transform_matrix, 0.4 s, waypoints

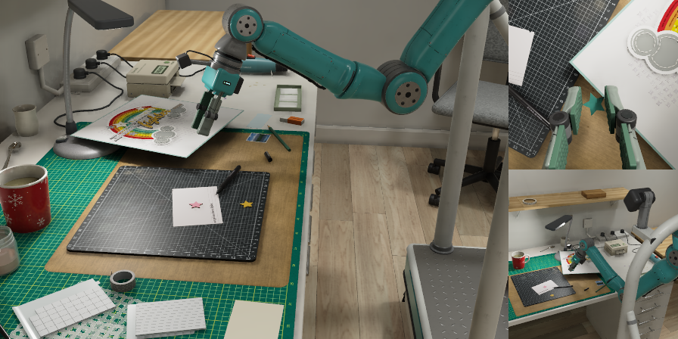R 962 236 836, 36 22 -90, 52 -85 0, 25. Camera 712 1449 1344, 10 -89 -45, -99 -11 0
matrix: 0.773 0.521 0.362 0.962 0.470 -0.854 0.224 0.236 0.426 -0.003 -0.905 0.836; gripper: 0.025

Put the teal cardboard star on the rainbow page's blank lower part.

matrix: 0.826 0.406 0.390 0.998 0.367 -0.914 0.174 0.144 0.427 -0.001 -0.904 0.838; gripper: 0.024
